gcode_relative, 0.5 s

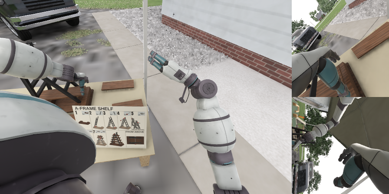R 589 256 1189, 48 88 -3, -65 38 66, 64, tips 21 16 153, 34 100 154, 9 100 154. L 392 780 877, -11 11 -99, -73 -68 0, 119, tips 22 11 153, 30 -129 154, 6 -129 154. Base. Head 34 50. Camera 159 42 1475, 53 35 -77, 55 -83 0

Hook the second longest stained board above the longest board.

T1 G91 G1 X0.0 Y0.0 Z0.0 A0.0 B0.0 C0.0 S64.2
T2 G91 G1 X12.9 Y-13.7 Z10.9 A0.1 B0.0 C0.1 S119.0
